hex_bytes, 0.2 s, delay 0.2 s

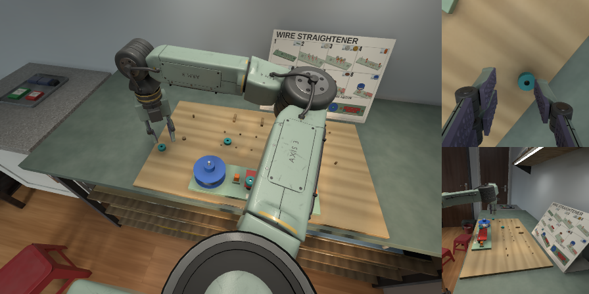R -183 459 422, 1 100 -1, -93 0 -37, 41. Base. Camera 1316, 0 77 63, 100 0 0

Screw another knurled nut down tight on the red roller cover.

7D98118A081580E5A8A99800800800
